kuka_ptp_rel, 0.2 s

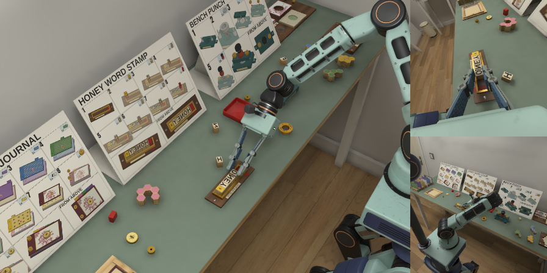R joints 48 58 58 114 10 31 77, 476 194 51, 1 78 -62, 100 -2 0, 23. Torso joints 335. Base. Camera 12 1038 1175, 39 -57 -72, -82 -57 1

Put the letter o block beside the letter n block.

PTP_REL {A1 -0.65, A2 0.55, A3 -0.39, A4 -0.13, A5 -0.08, A6 -0.62, A7 -0.11}
GRIP(12.9)
